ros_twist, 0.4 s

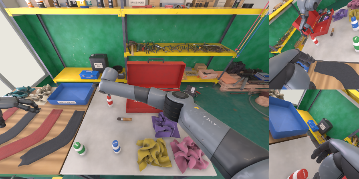R 656 192 971, 0 0 -100, 89 45 0, 52, tips 17 13 123, 27 81 125, 6 81 125, -13 40 67. L 393 531 1056, 0 1 -100, -69 72 1, 96, tips 17 13 122, 29 -106 123, 6 -107 125, -18 -107 121. Base. Head 0 42. Camera 134 1 1462, 74 0 -67, 0 -100 0

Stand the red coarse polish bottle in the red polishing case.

right_twist: {linear: {x: -0.004, y: 0.001, z: -0.038}, angular: {x: 0.00, y: 0.00, z: 0.00}}
right_gripper: {position: 0.045}
right_thumb: {thumb_x: 0.000, thumb_y: 0.014, thumb_z: 0.000}
right_index: {index_x: 0.001, index_y: -0.005, index_z: 0.000}
right_middle: {middle_x: 0.000, middle_y: -0.005, middle_z: 0.000}
right_ring: {ring_x: 0.000, ring_y: 0.003, ring_z: 0.000}
left_twist: {linear: {x: 0.000, y: 0.000, z: 0.000}, angular: {x: 0.00, y: 0.00, z: 0.00}}
left_gripper: {position: 0.096}
left_thumb: {thumb_x: 0.000, thumb_y: 0.000, thumb_z: 0.000}
left_index: {index_x: 0.000, index_y: 0.000, index_z: 0.000}
left_middle: {middle_x: 0.000, middle_y: 0.000, middle_z: 0.000}
left_ring: {ring_x: 0.000, ring_y: 0.000, ring_z: 0.000}
cmd_vel: {linear: {x: 0.000, y: 0.000}, angular: {z: 0.000}}
head: {pan: 0.00, tilt: 0.00}
